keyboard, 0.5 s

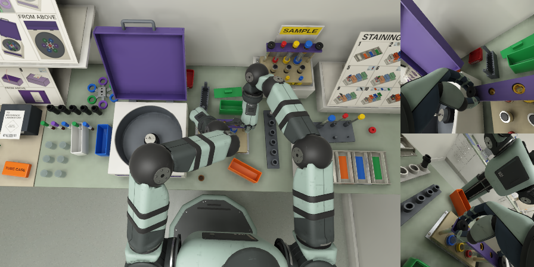R 173 895 267, 0 100 -1, -11 -1 -99, 22, tips 13 21 105, 21 54 106, 6 56 106, -9 34 55. L 4 894 271, 0 100 -1, 56 -1 -83, 23, tips 13 -21 105, 20 -56 106, 6 -57 105, -8 -33 55. Base. Camera 1036, 0 97 25, 100 0 0

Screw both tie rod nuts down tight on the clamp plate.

R> a1 w1 e32 l1 x17 thumb 2 17 -5 index -2 -4 -3 middle -1 -2 -3 ring 0 0 -3 L> e32 x17 thumb 0 -12 -2 index -1 1 -1 middle -1 2 -2 ring 0 1 -3
